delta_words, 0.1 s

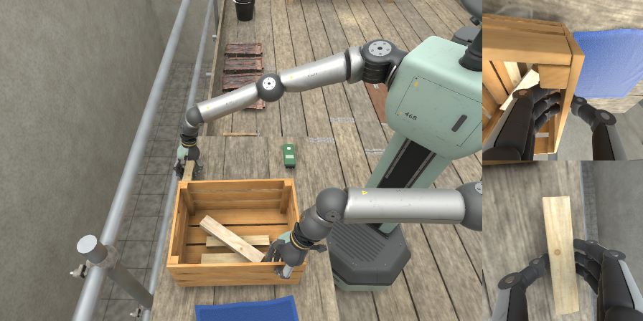R -248 1002 744, -15 95 -26, -99 -14 6, 33, tips 0 -27 144, 23 24 146, 0 23 147, -23 23 147. L 89 852 295, -32 94 -10, 4 -9 -100, 4, tips 0 12 144, 23 -9 146, 0 -9 146, -23 -9 146. Camera 1039, -2 78 63, 100 2 0

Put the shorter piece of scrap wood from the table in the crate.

R up 23 away 1 tipaway 0 close 15t500520494i500491498m500489497r500489497 L right 0 tipaway 0 close 4t500479489i500512495m500512495r500511495
